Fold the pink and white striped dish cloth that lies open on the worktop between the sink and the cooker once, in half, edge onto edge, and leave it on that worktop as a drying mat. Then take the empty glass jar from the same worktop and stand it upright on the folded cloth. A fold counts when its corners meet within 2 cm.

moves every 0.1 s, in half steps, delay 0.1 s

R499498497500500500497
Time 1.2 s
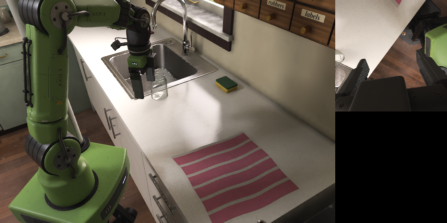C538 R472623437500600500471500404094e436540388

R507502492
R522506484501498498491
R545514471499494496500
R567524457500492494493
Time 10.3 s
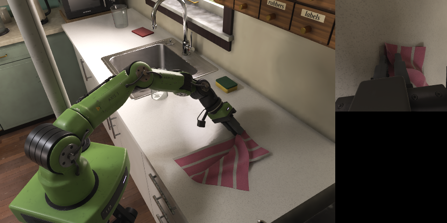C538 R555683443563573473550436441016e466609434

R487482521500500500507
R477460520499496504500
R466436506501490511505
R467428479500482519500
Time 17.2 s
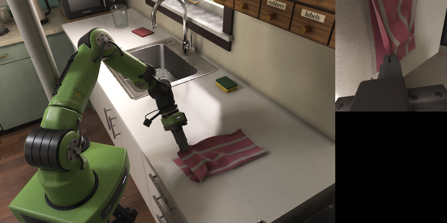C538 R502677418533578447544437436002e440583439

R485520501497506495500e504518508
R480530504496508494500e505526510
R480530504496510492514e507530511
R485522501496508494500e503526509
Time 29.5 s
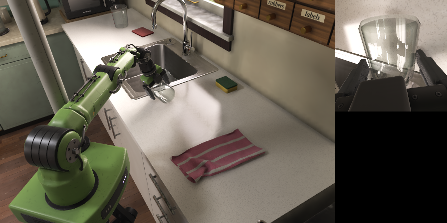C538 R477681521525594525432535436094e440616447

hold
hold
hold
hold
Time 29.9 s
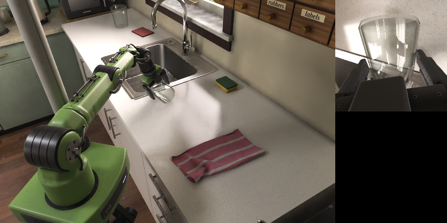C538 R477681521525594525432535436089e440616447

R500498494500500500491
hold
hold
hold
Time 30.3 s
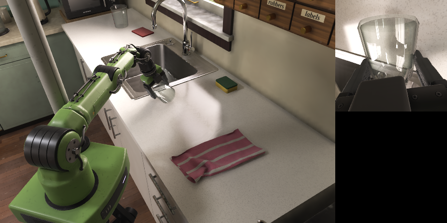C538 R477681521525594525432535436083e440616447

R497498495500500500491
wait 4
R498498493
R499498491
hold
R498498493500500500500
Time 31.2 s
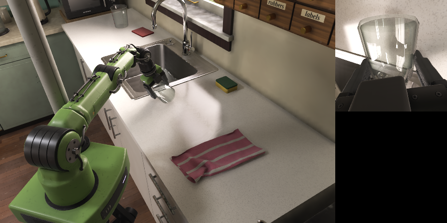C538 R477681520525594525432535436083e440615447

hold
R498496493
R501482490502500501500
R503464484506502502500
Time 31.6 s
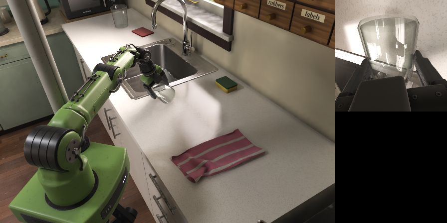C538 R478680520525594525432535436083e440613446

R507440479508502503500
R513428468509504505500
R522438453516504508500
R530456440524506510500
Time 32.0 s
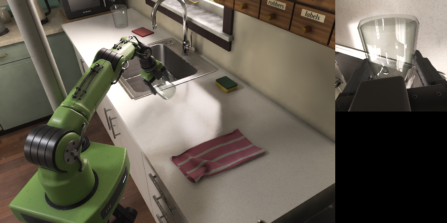C538 R480670516523592531430537439083e451593439

R538470430530506512500
R540482425533508515500
R540488423533508515500
R540488423533508515500
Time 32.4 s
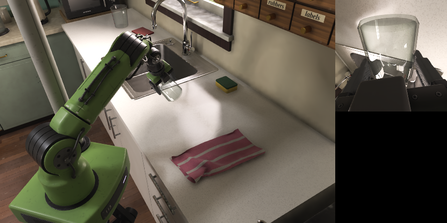C538 R488665502517585549424543452083e473580417

R540488425533508515500
R540488425533506515500
R542488423533506515500
R544488424535508516500
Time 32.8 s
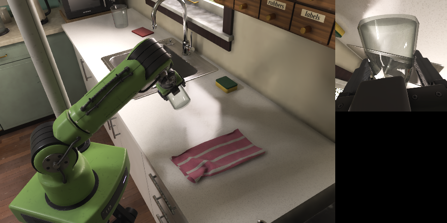C538 R498662486511571570416544468083e487579394

R544488424535508516500
R542486423534508513500
R542484423534508513500
R542486423534508513500
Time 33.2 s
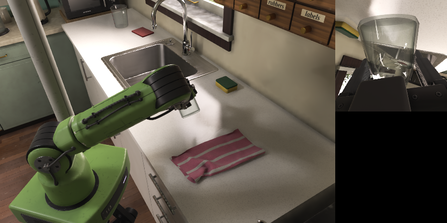C538 R507660472509556583411541482083e495588370

R542486423534508513500
R542484423534508513500
R544484424535508514500
R545484422535508514500
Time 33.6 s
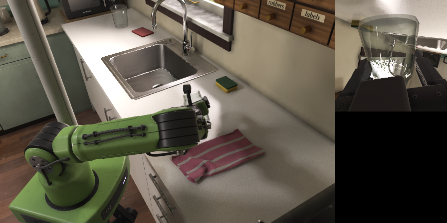C538 R516657456510535593406534497083e497601349

R545484422534508513500
R543484421534508513500
R543488421534506513500
R544494424534506513500
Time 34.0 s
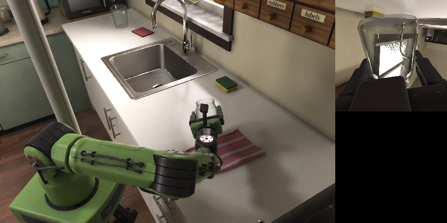C538 R526655440513513598403523509083e493616334

R540510437526506511500
R533528450520506509500
R526532465513504506500
R518528477509502503500
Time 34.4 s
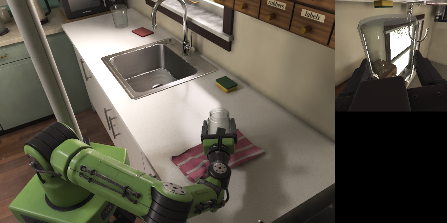C538 R535660427516496599402513516083e489631329

R508514488
R499502496502502501500
hold
R496496499
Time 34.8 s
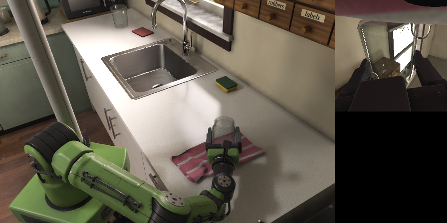C538 R537662426517494598402512518083e489634329

hold
hold
R497494501
R499494504
hold
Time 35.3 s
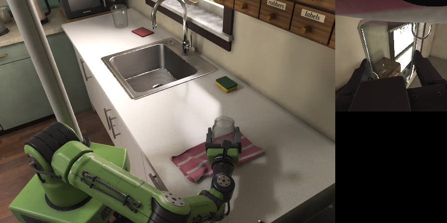C538 R537662426517495598402512518083e489634330

hold
hold
R496508499
R496518499
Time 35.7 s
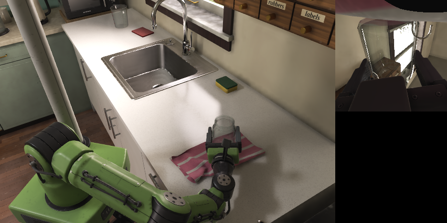C538 R537663427517495598402512518083e489635330

R496522499
R496518499
R496514499
R498510499
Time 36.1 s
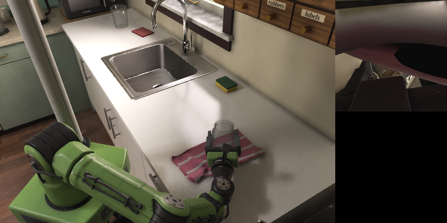C538 R537667427517495598402512518083e488639331

R498506499
hold
hold
R496500499500500500511
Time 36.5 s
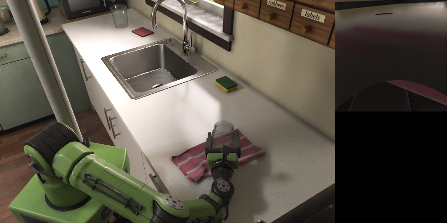C538 R537668427517494598402512518083e488640332

hold
hold
R498500499
hold
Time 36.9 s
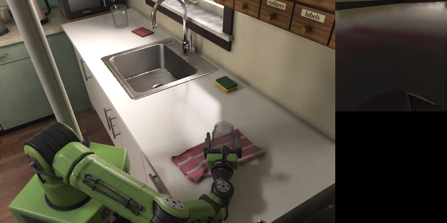C538 R537668427517494598402512518094e488640332

hold
R497492491
R493484477
R490474461
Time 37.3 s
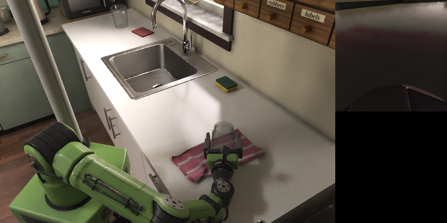C538 R536667425517494598402512518094e487639330

R489464450
R489448450
R490428454
R492414461
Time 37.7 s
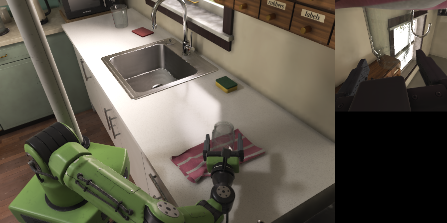C538 R535655414517494598402512518094e484630321

R492408466
R492418472
R494436481
R495462490
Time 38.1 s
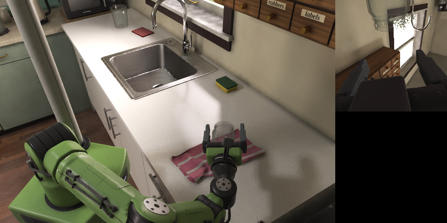C538 R534640409517494598402512518094e481618316

R497480495
hold
hold
hold
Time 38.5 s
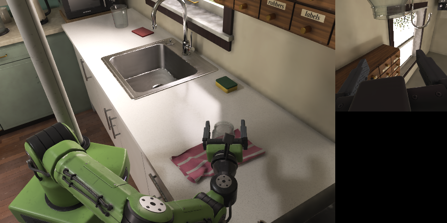C538 R534639409517494598402512518094e481616315

hold
hold
hold
hold
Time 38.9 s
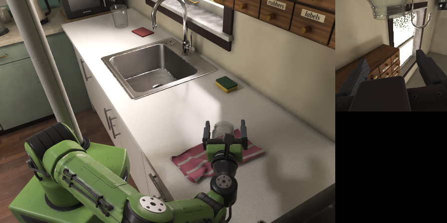C538 R534639409517494598402512518094e481616315

hold
hold
hold
hold
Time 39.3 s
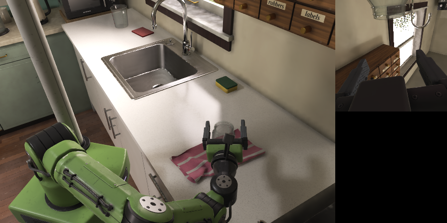C538 R534639409517494598402512518094e481616315

done
